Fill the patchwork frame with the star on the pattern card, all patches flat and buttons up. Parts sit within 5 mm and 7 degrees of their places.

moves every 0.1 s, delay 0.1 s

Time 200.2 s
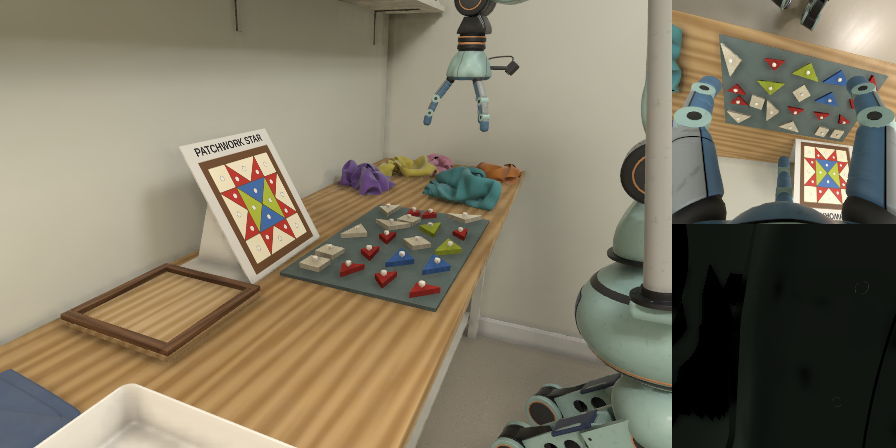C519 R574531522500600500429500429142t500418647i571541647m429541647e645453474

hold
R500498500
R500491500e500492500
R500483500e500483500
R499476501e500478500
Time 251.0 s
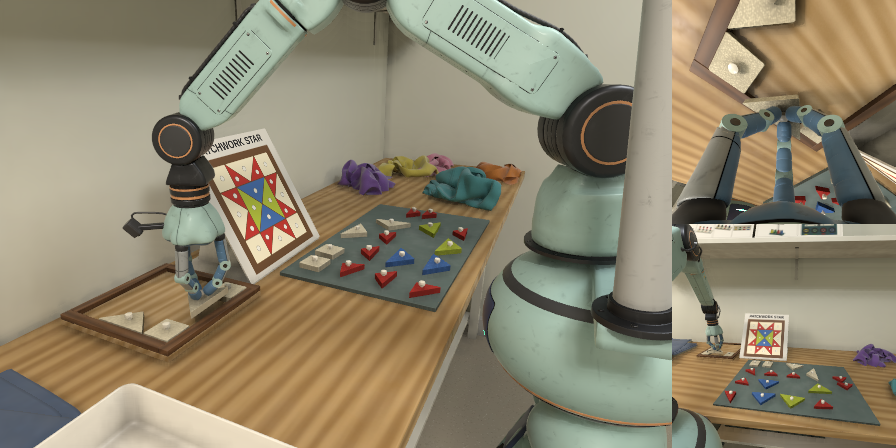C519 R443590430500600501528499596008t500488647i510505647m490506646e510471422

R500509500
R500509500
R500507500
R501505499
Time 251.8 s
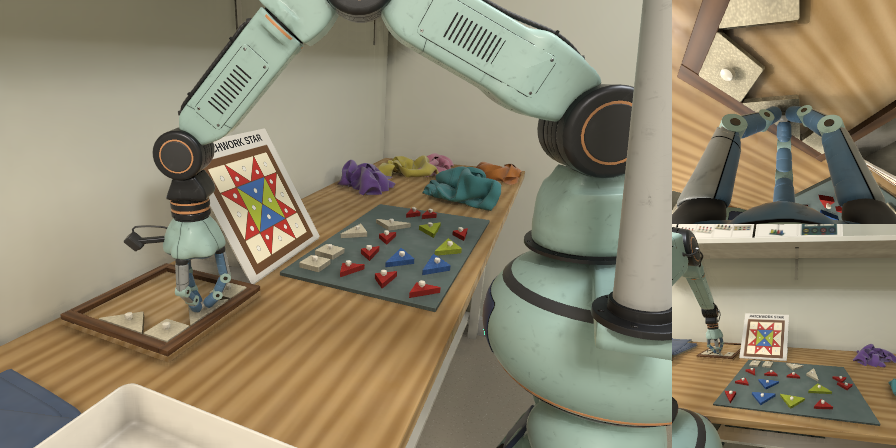C519 R443595429500600501528499596008t500488647i510505647m490506646e508474422

Rt500506498i494496497m505497497
Rt500506497i493496496m506496496
Ri492495496
Rt500505498i494496497m505497498
Rt500501499i498499499m502499499
Rt500499500i501500500m499501500
Rt500497500i503502500m497502500
Rt500495500i505503500m495503500
Rt500493500i508504500m493504500
R500501500t500493500i508504500m496502500
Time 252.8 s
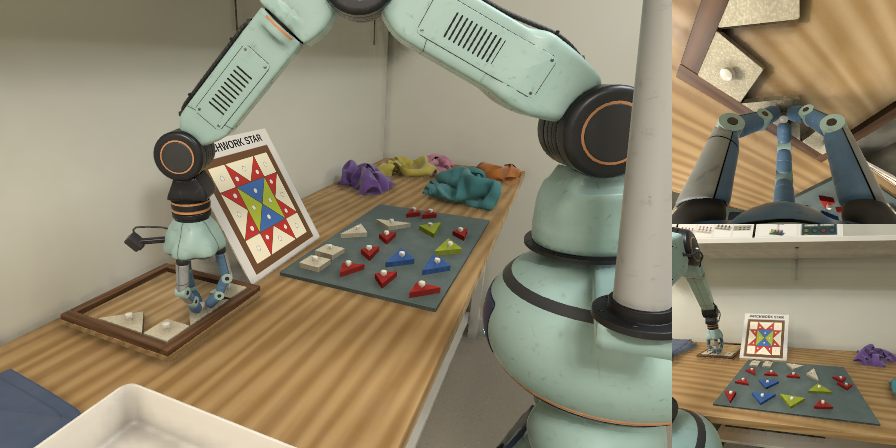C519 R443595429500600501528499596013t500486646i512507647m487508646e508474422

Rt500494501i506504500
R500499500i504503500
R500492500499500500500t500498500i501501499
R500484501t500504498i494497498m504497498
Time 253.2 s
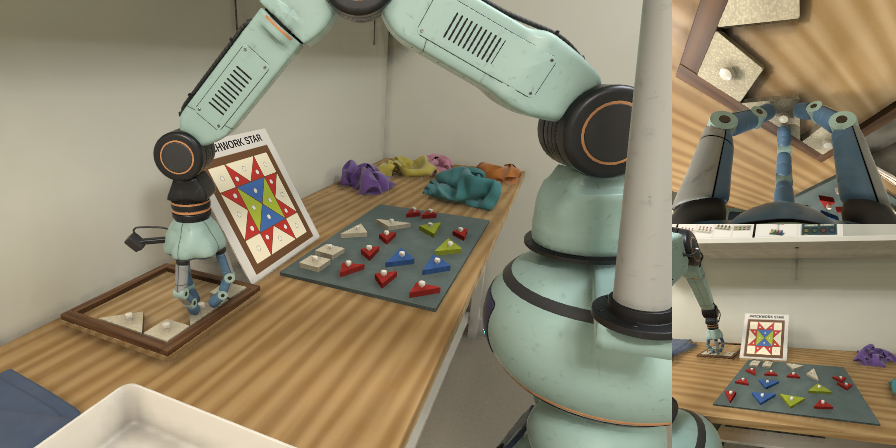C519 R444595429500600501528499596025t500479647i519511647m483510646e508474422

R504480505499499500500t500507497i491495497m506496497
R511481510500498500500t500501501i498499501m500500501
R521484520500496500500t500500501i501500500m501500500
R530488529500494499500t500497502i503502502m496502502
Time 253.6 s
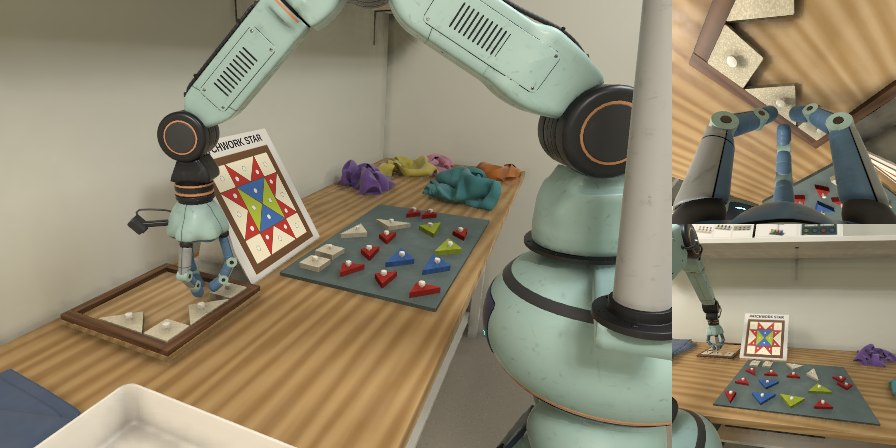C519 R446588431500600500527500596015t500483645i513508645m487507644e512468424

R537493538500493499500
R543497545500491499500t500499500m498501501
R545500548500490500500
R544500549500491500500
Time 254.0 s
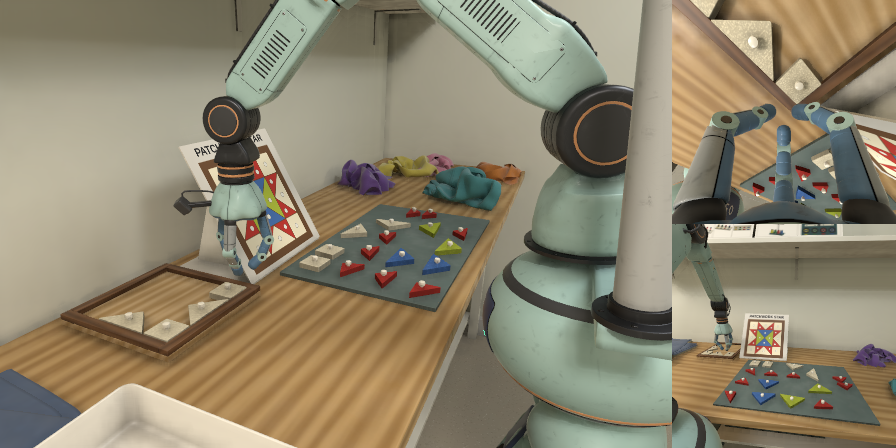C519 R461584446500600500516500599022t500481647i516510647m484509646e520459431

R542500550500491499500
R541500550500491499500
R541501551500491499500
R541501552501490499500
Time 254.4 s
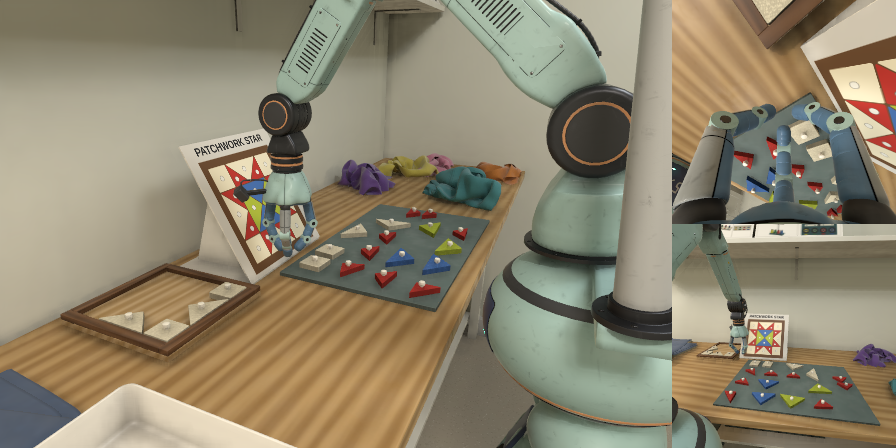C519 R480584467500600499503501600022t500481646i516510647m484509646e529454442

R540500552501490499500
R538500551500491500500
R538500553500491500500
R538500553501491499500
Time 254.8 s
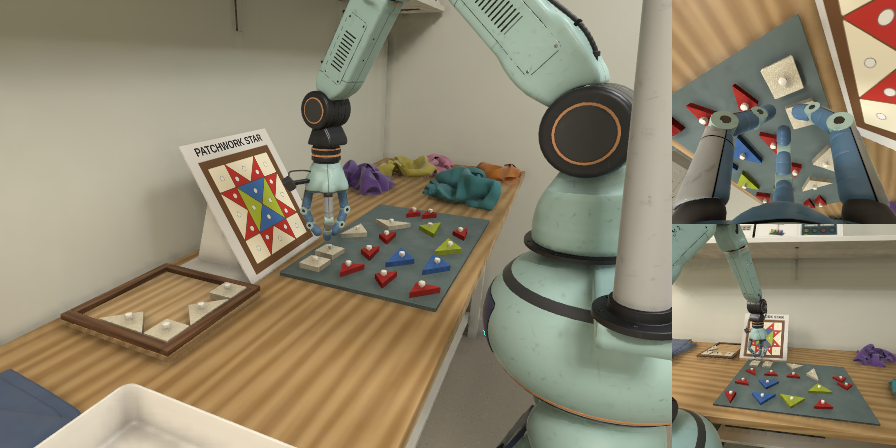C519 R498585489500600499488501599022t500481646i516510647m484509646e538453454

R537500552501491499500
R536501552500491499500
R537501554500490499500
R537501553501490500500
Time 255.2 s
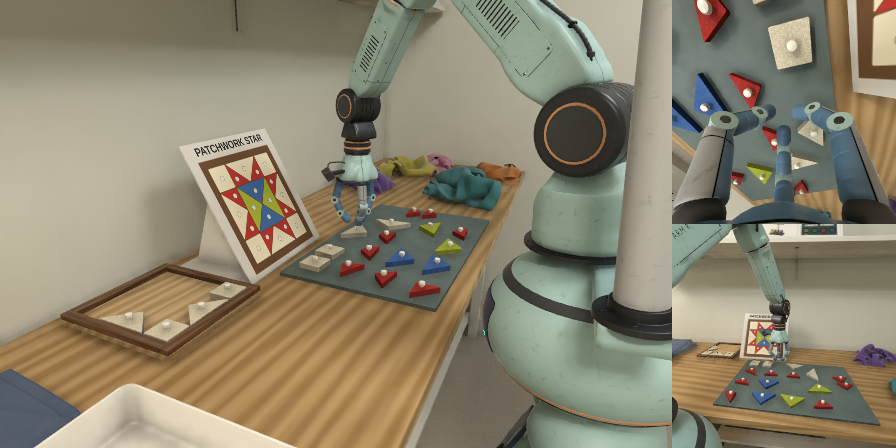C519 R515585512500600499475501597022t500481646i516510647m484509646e546456465

R537500554501491500500
R537500553501491499500
R537500553501491499500
R537501552501491500500
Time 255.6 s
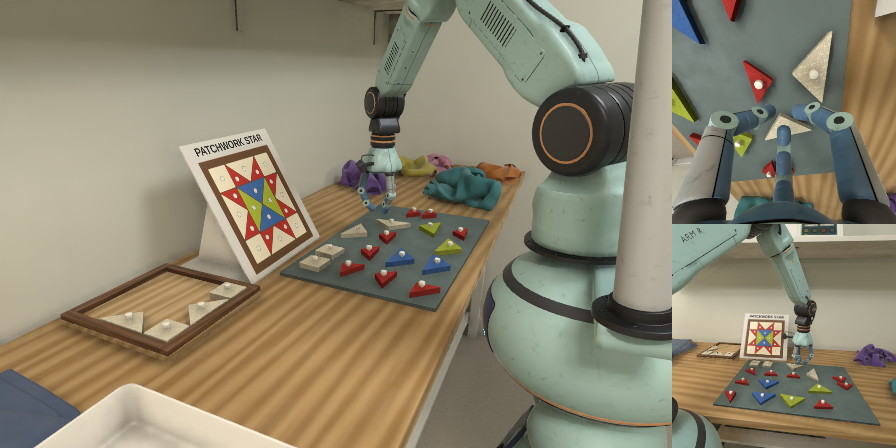C519 R532585535500600499461501592022t500481646i516510647m484509646e554461477

R537501552500491500500
R537501551500491500500
R534501546501492500500
R528503538501494499500
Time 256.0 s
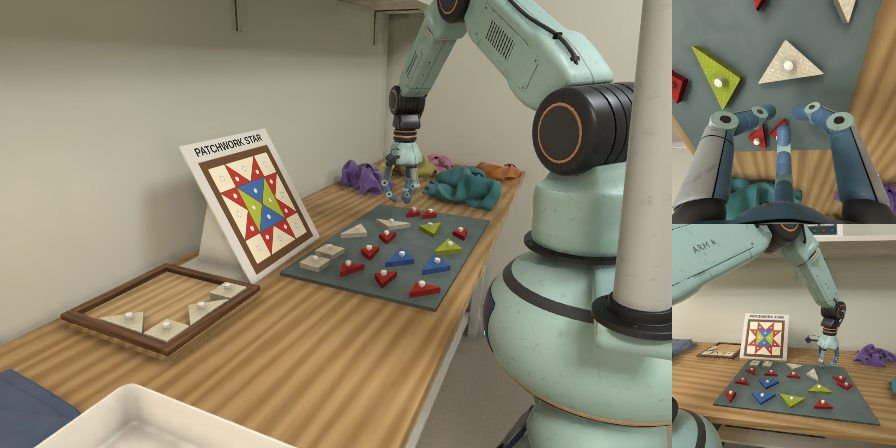C519 R549585557500600499449501586022t500481646i516510647m484509646e563471489

R520508527501495499500
R512512516
R505509507501499500500
hold
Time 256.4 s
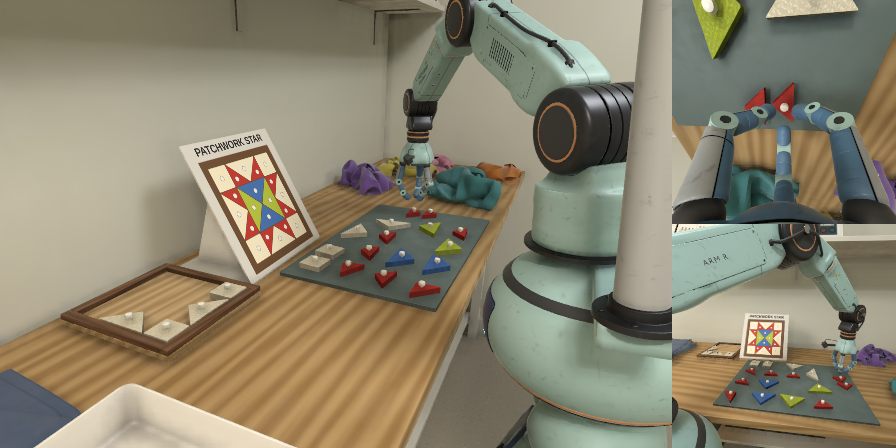C519 R559588569500600499442501582022t500481646i516510647m484509646e568481496

hold
hold
R499506501
R499512501
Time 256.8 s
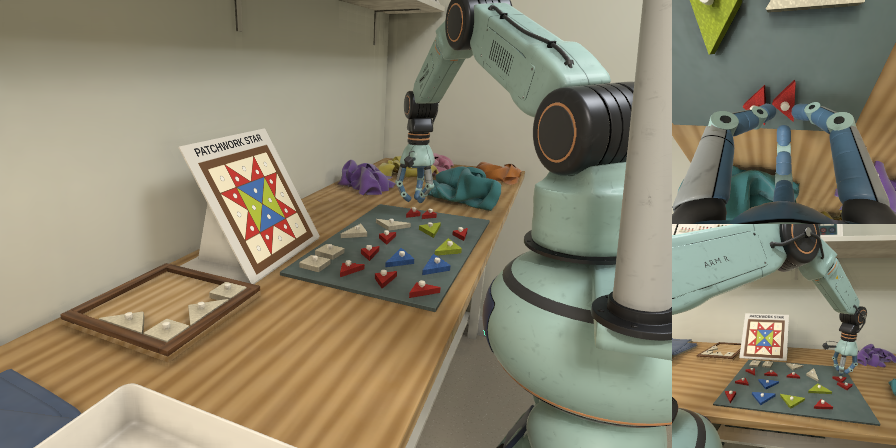C519 R559589570500600500442500582022t500481646i516510647m484509646e568481496

R499515501
R500514500
R500510500
R500506500
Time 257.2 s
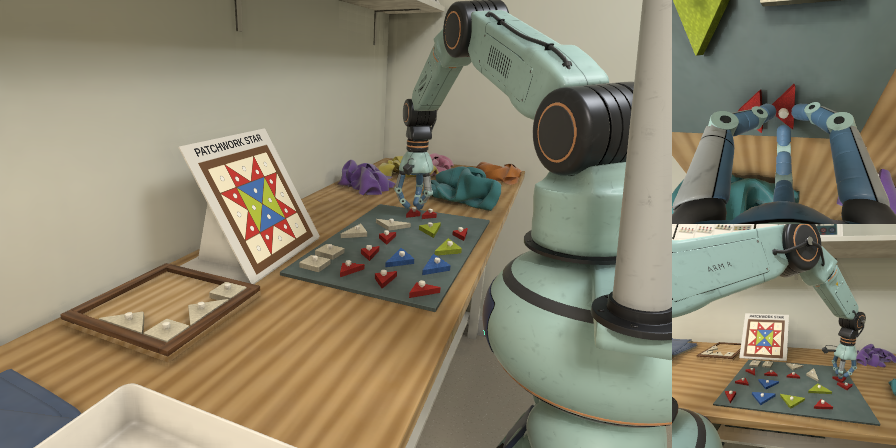C519 R559594570500600500442500582022t500481646i516510647m484509646e568485498

hold
hold
hold
Rt500505500i496497500m504498500
hold
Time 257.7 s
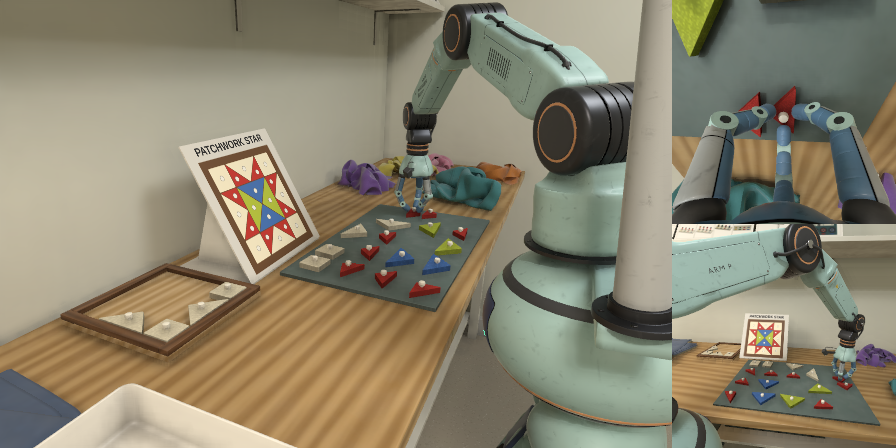C519 R559596570500600500442500582022t500481646i516510647m484509646e568486498

Ri496497500m504498500
Rt500505500i495497500m504498500
Ri495498500m504498500
Rt500505500i495497500m504498500
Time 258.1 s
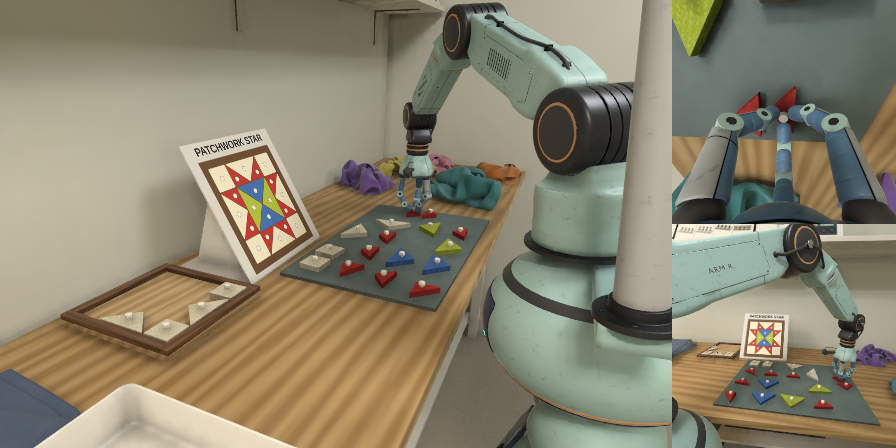C519 R559596570500600500442500582012t500486646i512507647m488507646e568486498

Rt500501499i497499498m502499499
Rt500504497i493496495m506497496
Rt500506497i492495495m507496496
Ri493496496
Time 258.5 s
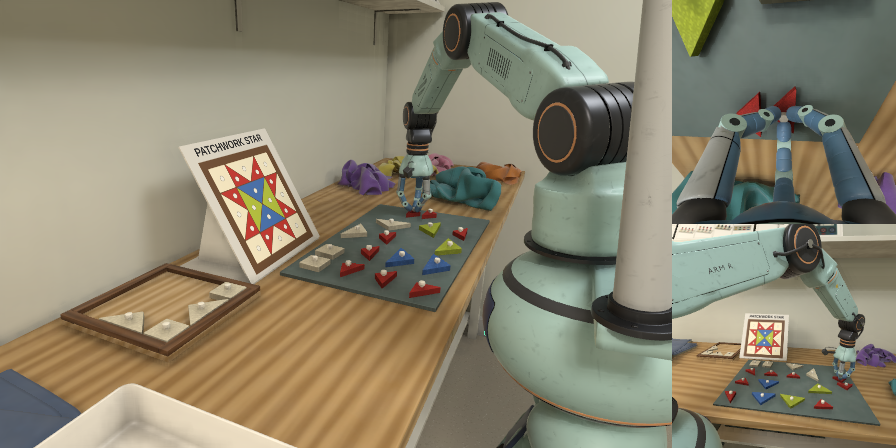C519 R559596570500600500442500582009t500487647i510506647m489506647e568486498

R500495500t500505498
R500487500
R498481498
R494480493500499500500
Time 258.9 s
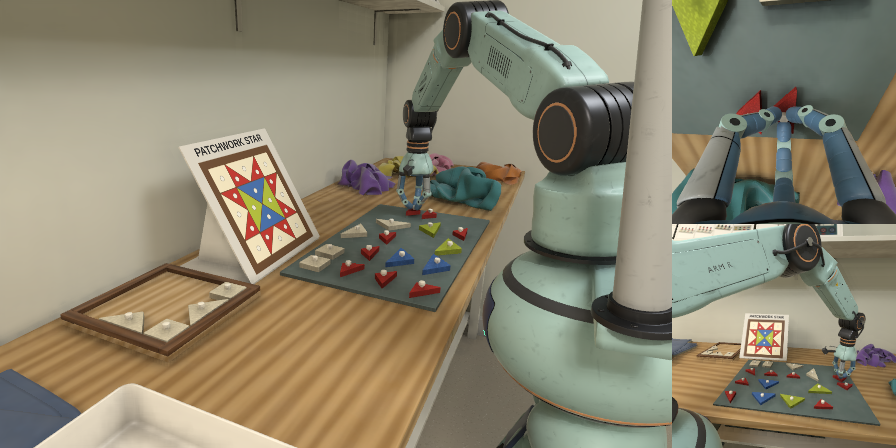C519 R559593570500600500442500582008t500488647i510506646m490506646e568484497

R487483484500497500500
R478484474500496500500
R470489464500495500500
R466495456500494500500
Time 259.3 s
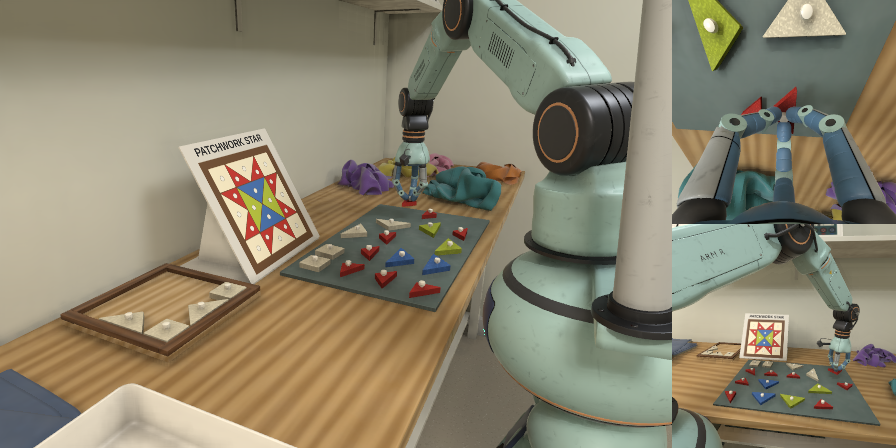C519 R553586564500600500439500580008t500488647i510506646m490506646e565475492

R464499450499494500500
R465500448499494500500
R465500448499493500500
R466499447499493500500
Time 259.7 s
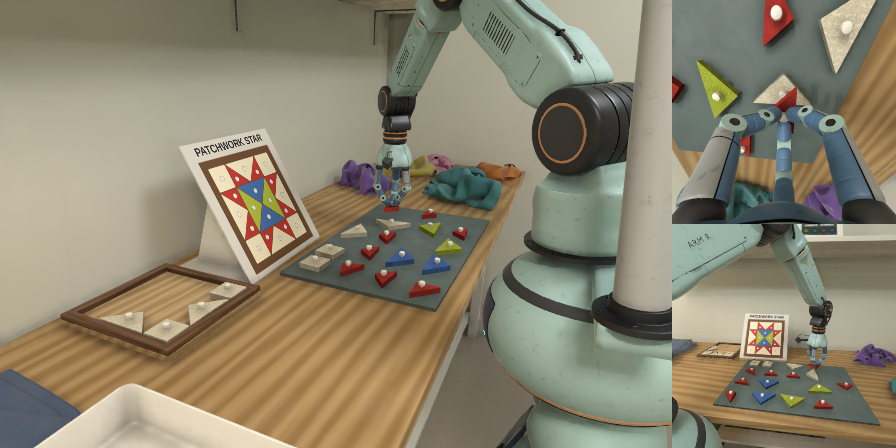C519 R538584544500600501433500574008t500488647i510506646m490506646e557464481

R467499447499493500500i494495496m506496496
R468500447499494500500
R468500446499494501500
R469500447500493501500
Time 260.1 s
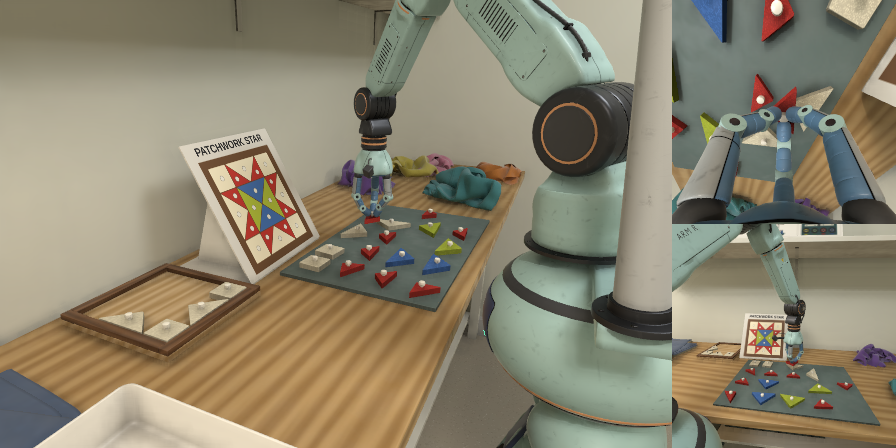C519 R522584521501600500425500567007t500488647i510505646m490506646e549457469

R468500448500493500500
R468500447499494500500
R467500447499494500500
R467500448499493500500
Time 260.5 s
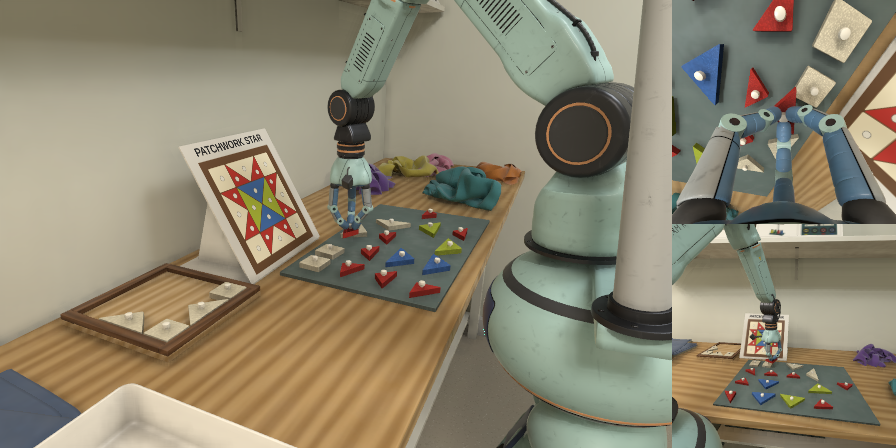C519 R508585498501600501419500559007t500488647i510505646m490506646e542453457

R467500449499493501500
R466500449499494501500
R465500450499494500500
R462500450499493500500
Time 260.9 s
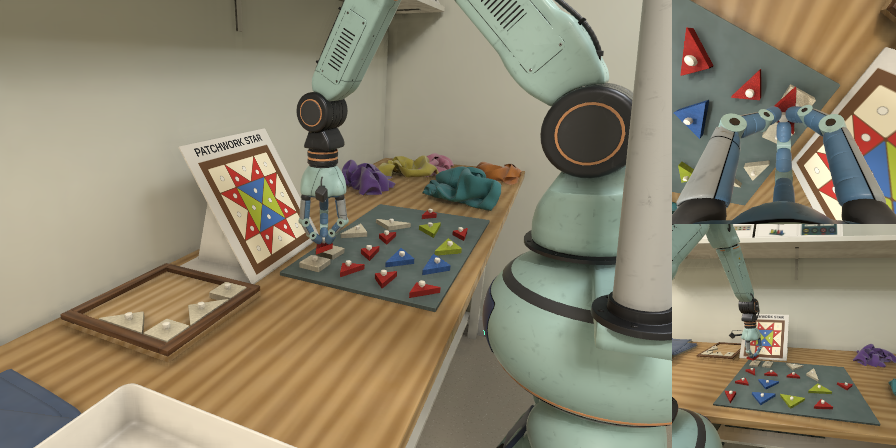C519 R493585476501600501414500551007t500488647i510505646m490506646e535452446

R461500451499493501500
R460500453499494501500t500506497i495496497m505497497
R457500454499493500500
R455500456500493500500
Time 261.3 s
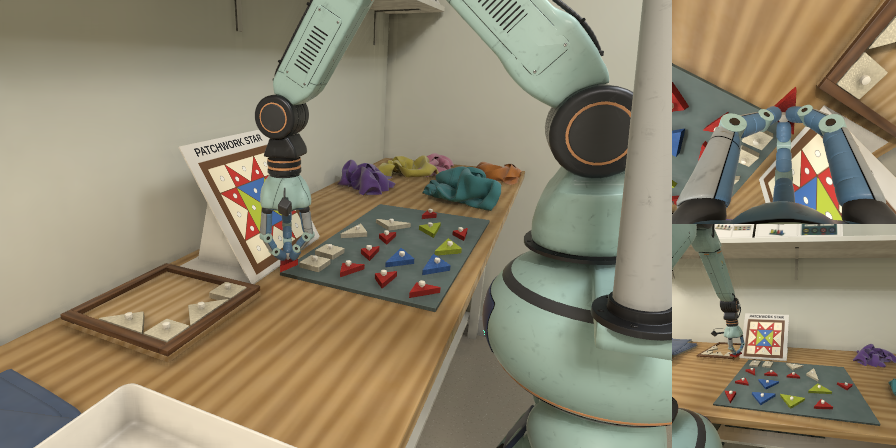C519 R476584455500600500409500542008t500488647i510505646m490506646e527454436

R454500459500494501500
R452501460499494501500
R451501463499493501500
R449500466499493501500
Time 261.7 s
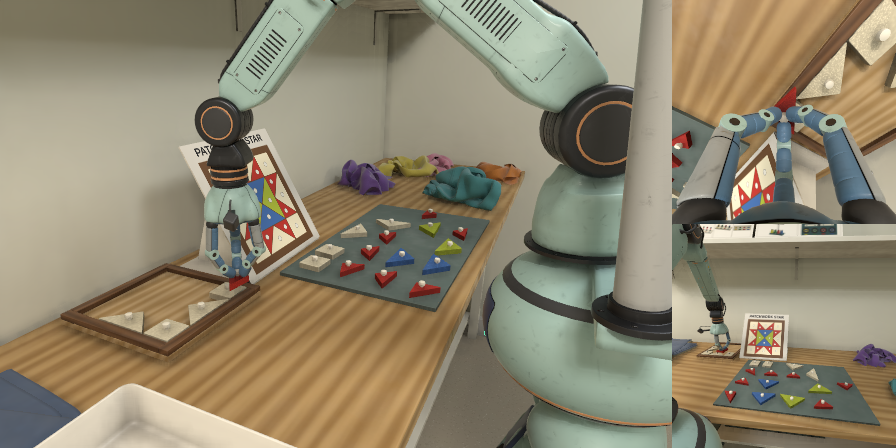C519 R455585436501600500405501533008t500488646i510505646m490506646e517462426

R451501470500494501500
R456503475500495501500
R466507482500496501500
R477512490
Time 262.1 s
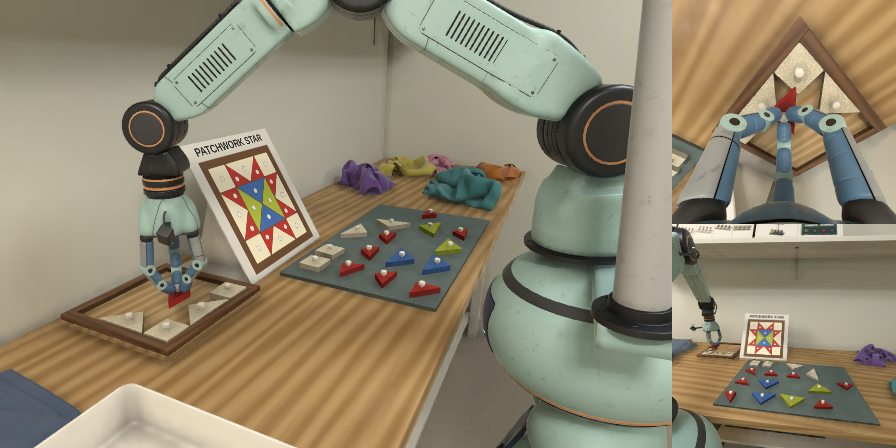C519 R434585423501600500403501524008t500488646i510505646m490506646e507476419

R487511495499499501500
R495505498
hold
hold
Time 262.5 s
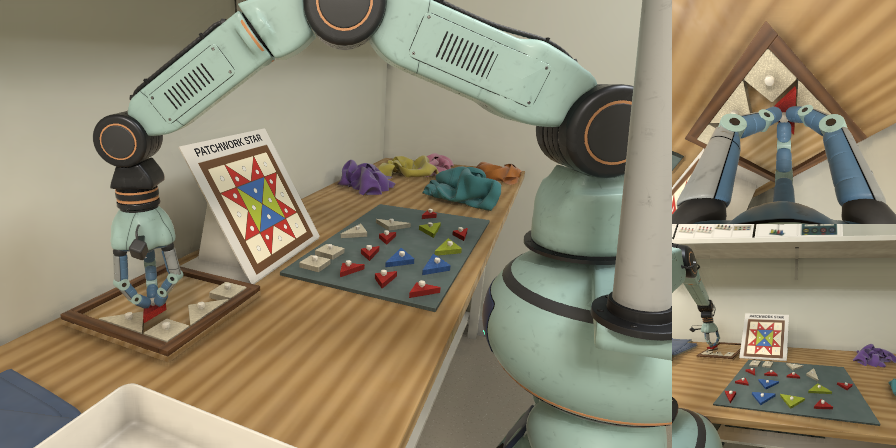C519 R427589420500600500402500521008t500488646i510505646m490506646e503483417

R500503501500499500500
R499507502
R499510502
R500510500
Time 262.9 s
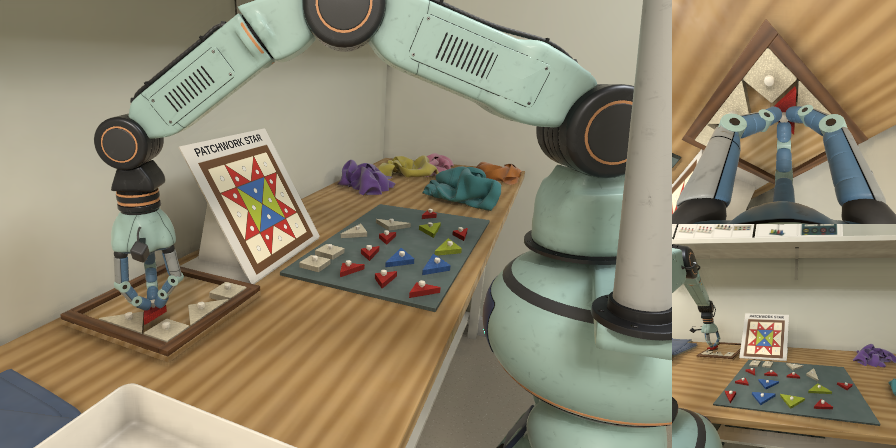C519 R427590421500600500402500521008t500488646i510505646m490506646e502484418

R500509499
R500507498
R500505497
R500504496
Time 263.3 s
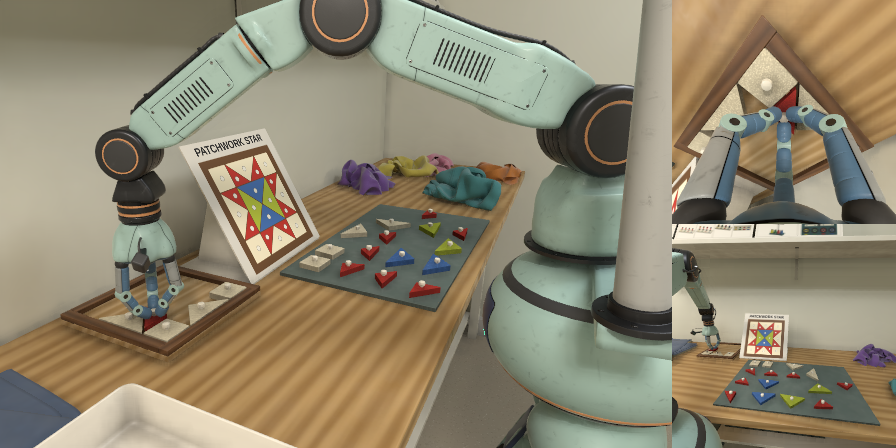C519 R427594421500600500402500521008t500488646i510505646m490506646e501487418

R500503497
R500502499
R500502500
hold
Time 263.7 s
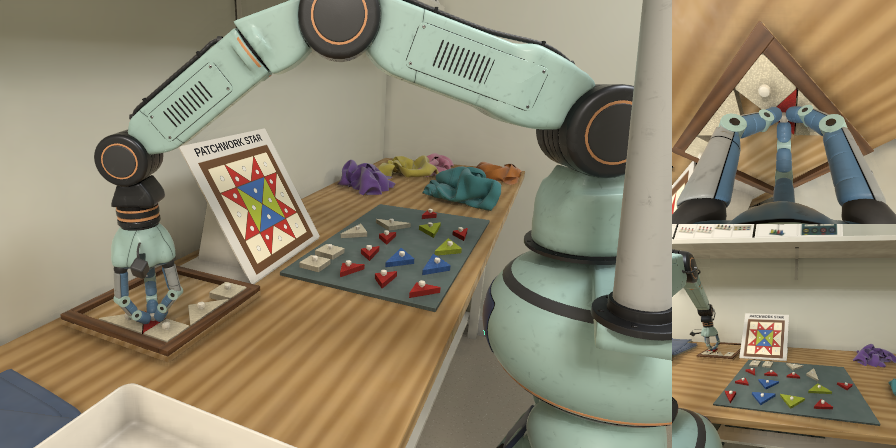C519 R427595419500600500402500521008t500488646i510506646m490506646e501487417

hold
Rt500504498i496497498m504497498
Rt500501499i499499499m501499499
Rt500499500i501500500m499501500
Rt500497500i503501500m497502500
Rt500495500i505502500m496502500
Rt500494500i506503500m494503500
Rt500494501i506504501m497502501
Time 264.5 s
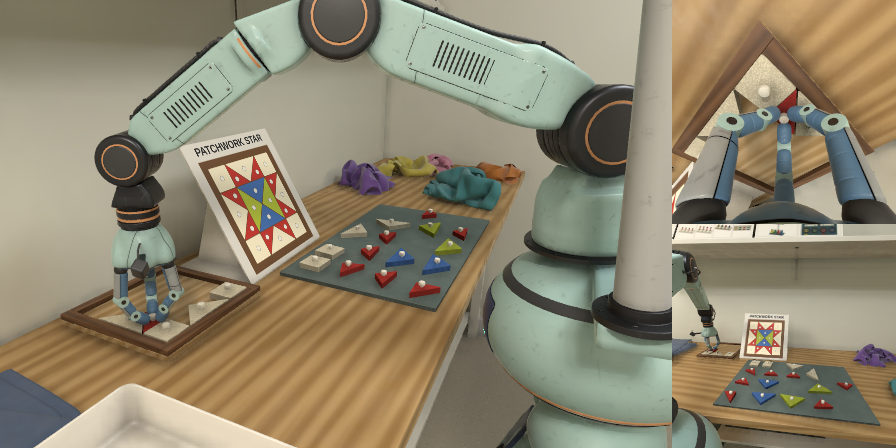C519 R427596419500600500402500521013t500486646i512507646m487508646e501488417

R500500500t500495501i506504501
R500499500
R500492500501500500500
R501484500t500501500i500501500m499500500
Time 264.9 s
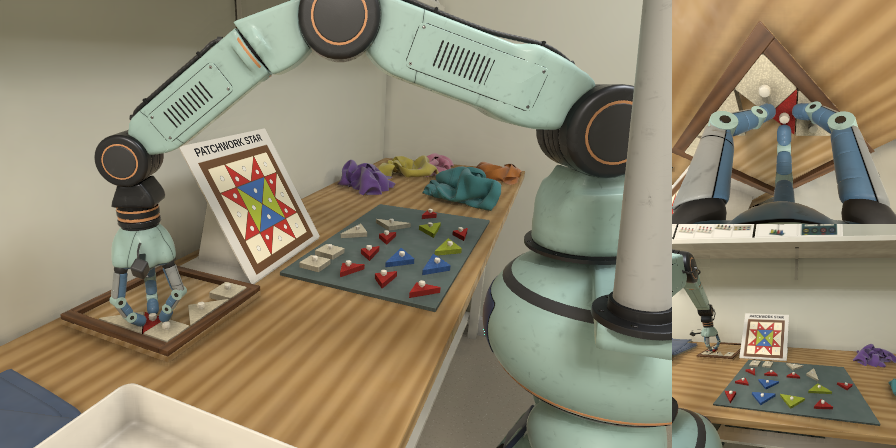C519 R427595419500600500402500521024t500480647i518510647m484510647e501487417

R505479502i498499500
R513480506500499500500
R524484512t500501500
R536488517500499500500i499499500
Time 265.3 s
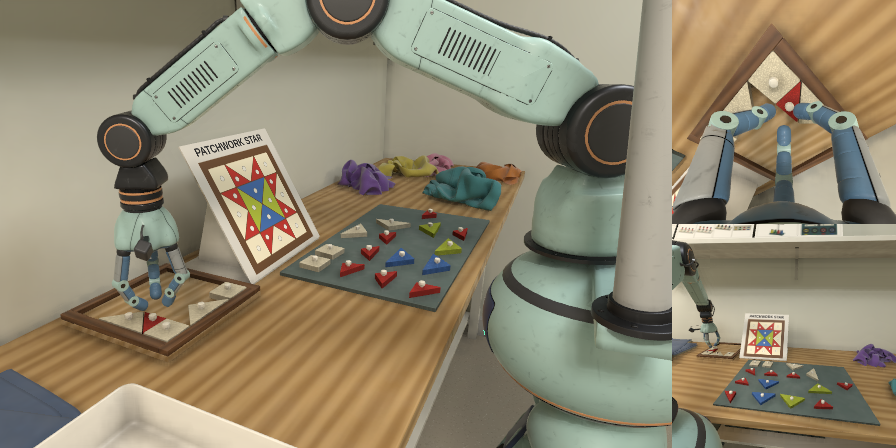C519 R429588421500600501402500520024t500480647i518511647m483510647e504480417

R546493522500498500500
R555497526500498499500
R556499527500498499500
R557500527500498499500
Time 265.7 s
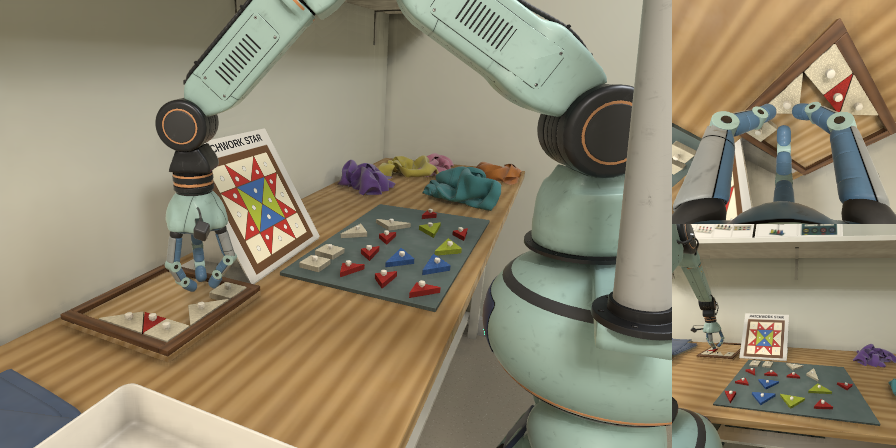C519 R448584429499600501402499518022t500481647i517510647m483510647e514465422

R557500527500498499500
R557500527500498499500
R557499527500498499500
R557499527500498499500
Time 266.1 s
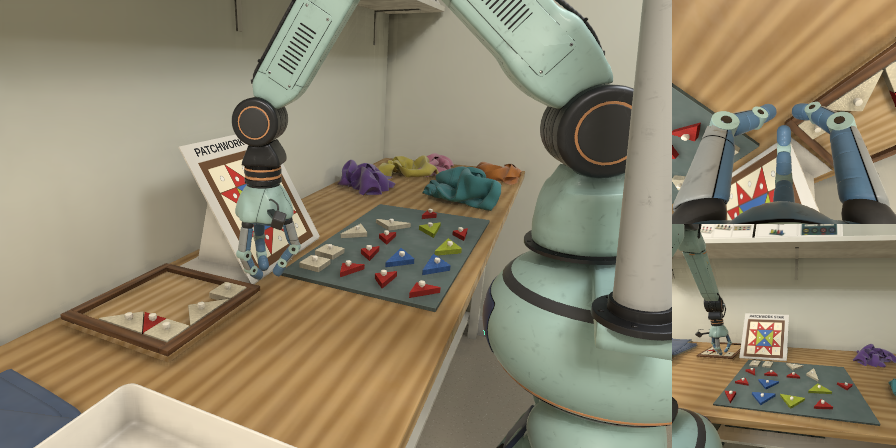C519 R473584440499600500401499515022t500481647i517510647m483510647e526453429

R556500526500498499500
R557500527500498499500
R555500527
R555500527500498499500
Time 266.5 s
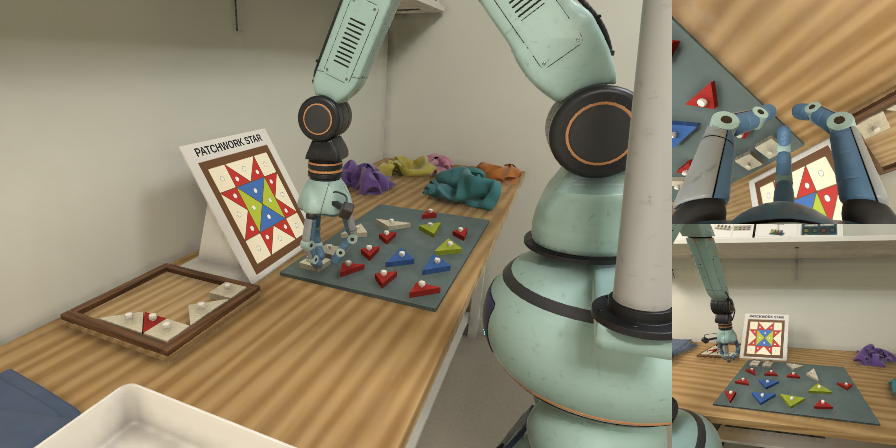C519 R498584451499600500401499512022t500481647i517510647m483510647e537445435

R550501523
R542503520501499499500
R529507514501499499500
R517511509
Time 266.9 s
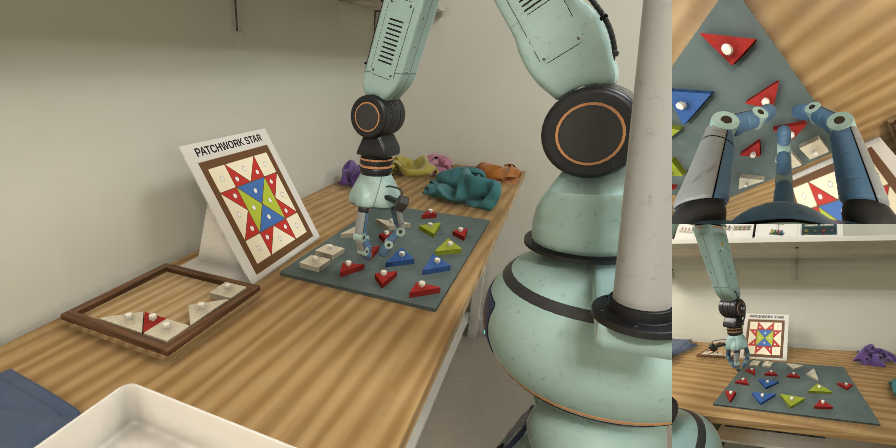C519 R520585461499600500400499510022t500481647i517510647m483510647e547442441

R508509504
hold
hold
hold
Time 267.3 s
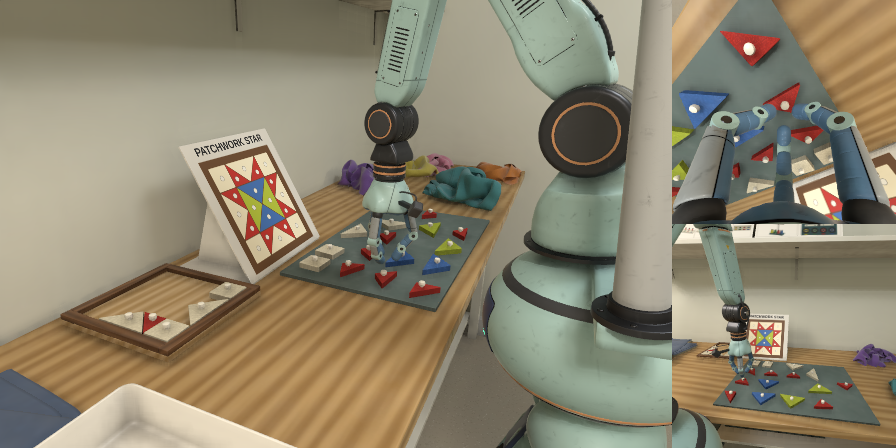C519 R525588463500600500400500509022t500481647i517510647m483510647e546443444

R499508501
R498515501
R498517501
R499516500
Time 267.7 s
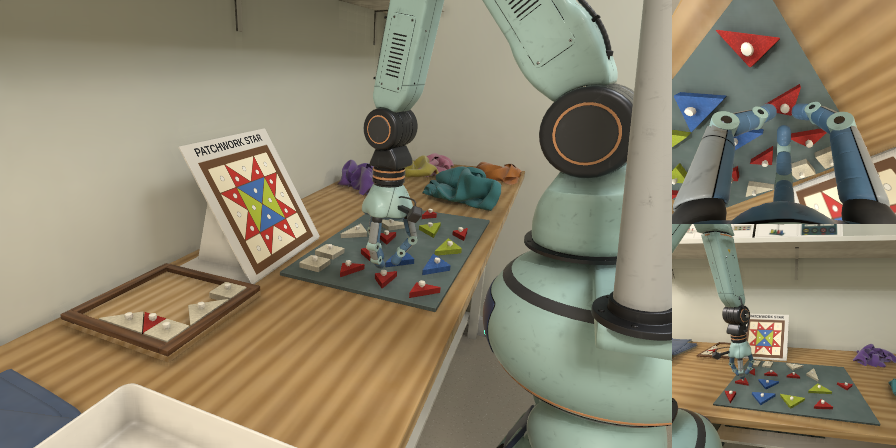C519 R525591464500600500400500509022t500481647i517510647m483510647e544445446

R500511500
R500506500
R500503500
hold
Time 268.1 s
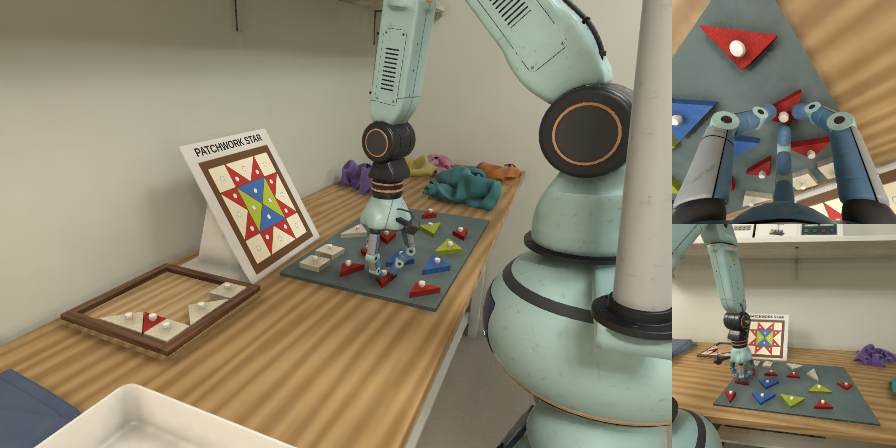C519 R524596464500600501400500509022t500481647i517510647m483510647e540449449

hold
Rt500505500i496498500m504498500
hold
Rt500505500i496498500m505497500
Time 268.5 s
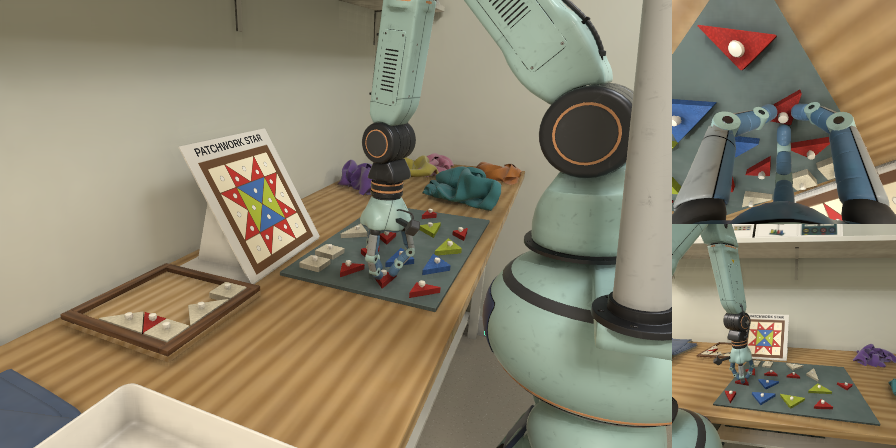C519 R524596464500600500400500509019t500483647i515509646m485509647e539449449

Rt500500499i496498500m500500499
Ri496498500
Ri496498500m500500499
Rt500502499i499500499m502499499
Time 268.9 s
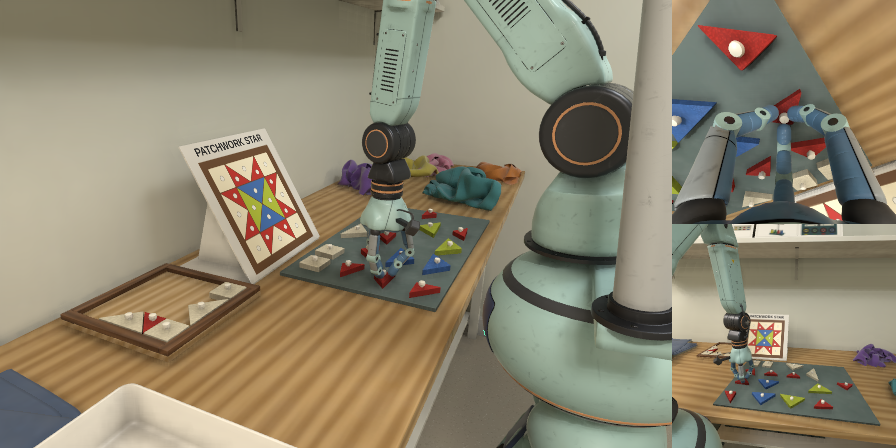C519 R524596464500600501400500509015t500484646i511506647m485508646e540449449

Rt500505498i496498497m506496497
Rt500506498i495497497m507496497
hold
hold
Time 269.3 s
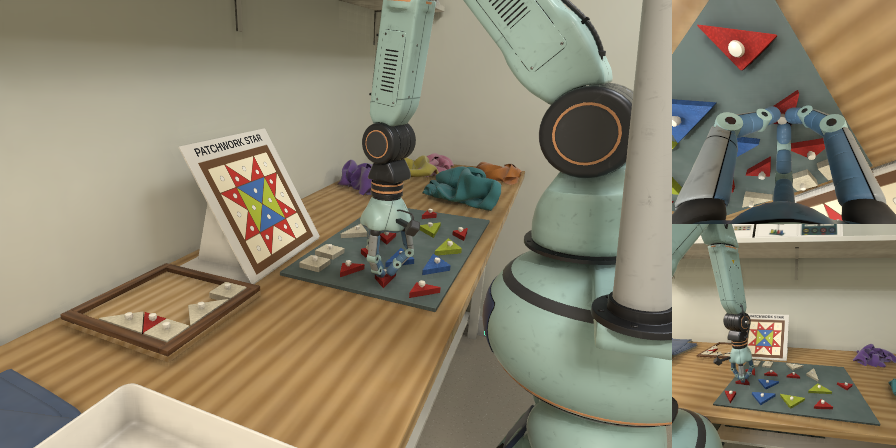C519 R524597464500600501400500509009t500487645i509505645m488507645e539449449

hold
R500495500
R500487500
R497481499
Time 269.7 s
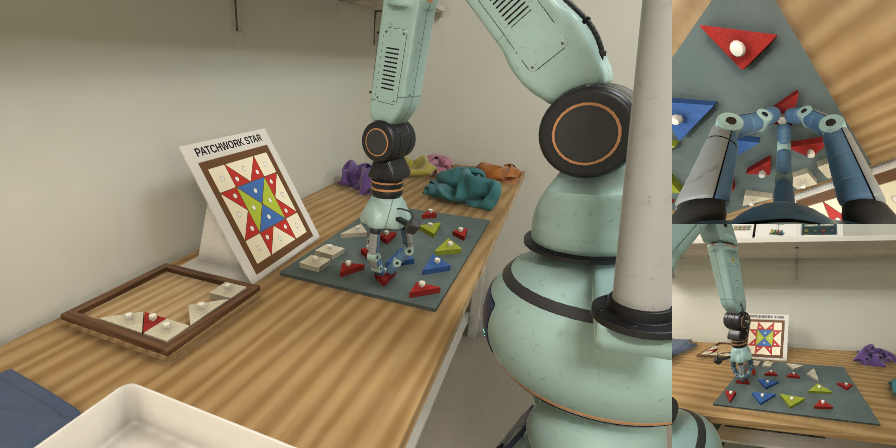C519 R524595464500600501400500509008t500487645i509505645m488507645e540449448

R491480497499502500500
R479482493499505500500
R466485489500508500500
R454490485500511500500
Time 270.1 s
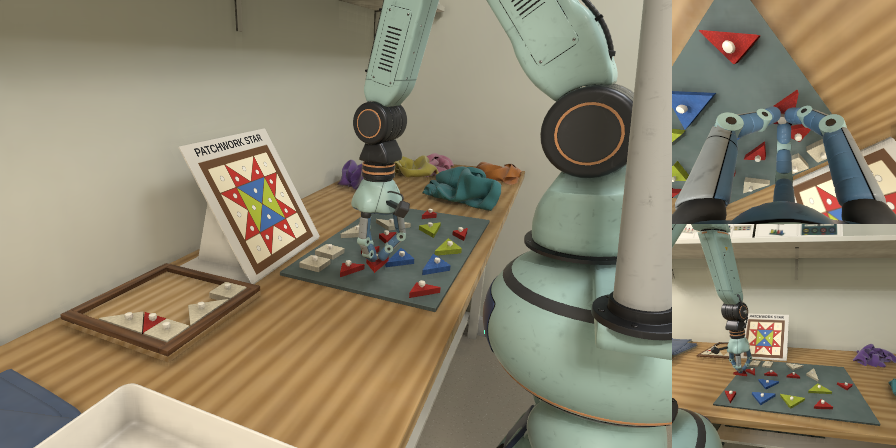C519 R518587462500600500401500514008t500487645i509505645m488507645e544444443

R444495482500513500500m504497498
R438498480500515500500
R438500479500515500500
R438500478500515501500
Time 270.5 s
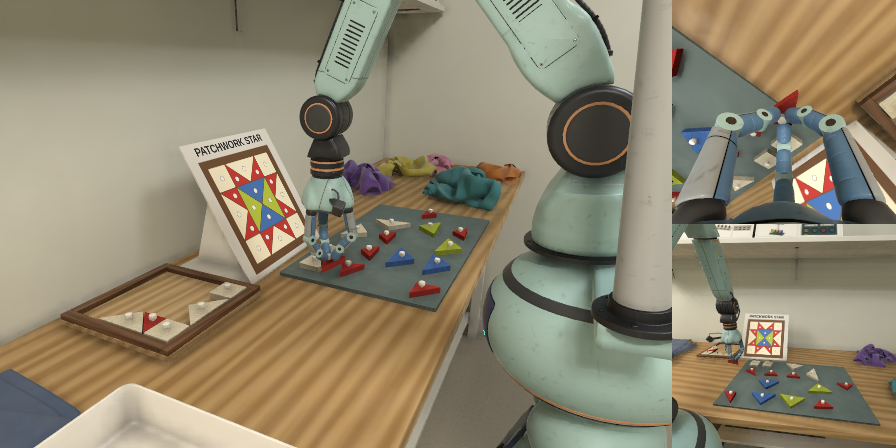C519 R493584454501600501406501534008t500487645i509505645m488507645e536447436

R437500478500515501500i497499498
R437501479499515501500
R436501479499516501500
R440502481500515501500
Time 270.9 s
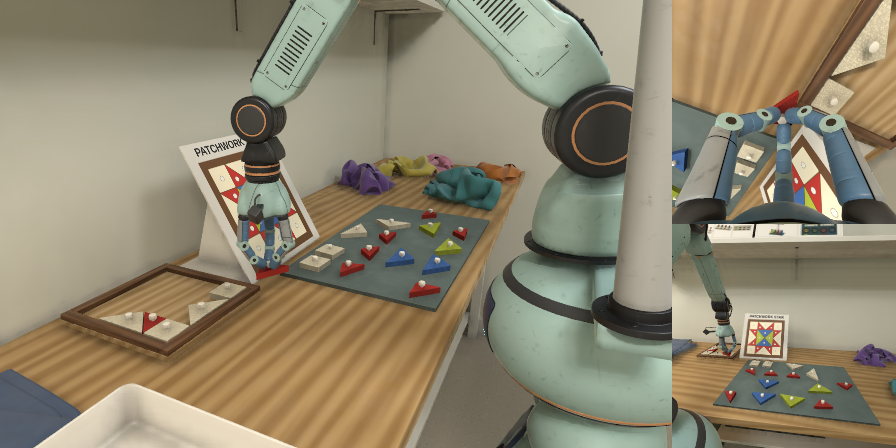C519 R466584445501600500416501554008t500487645i509505645m488507645e524456432

R449503484500512501500
R460507487500509501500
R474511491500506501500
R486511496500504501500
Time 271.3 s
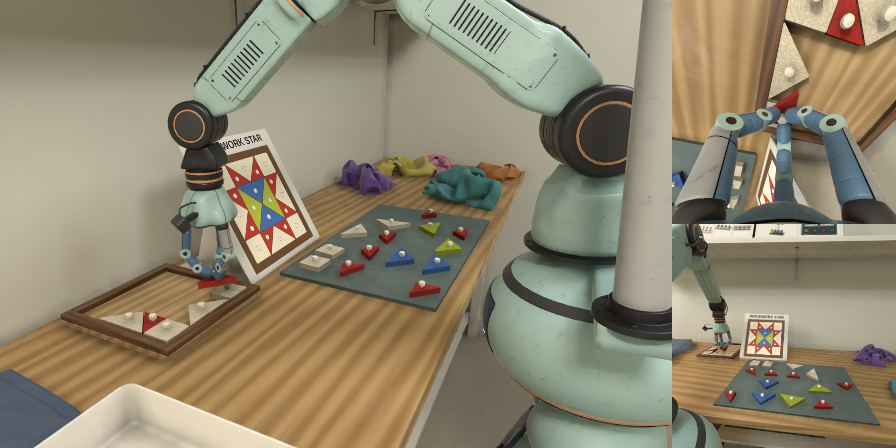C519 R446587439501600500426501567008t500487645i509505645m488507645e513468428

hold
R499501500
hold
hold
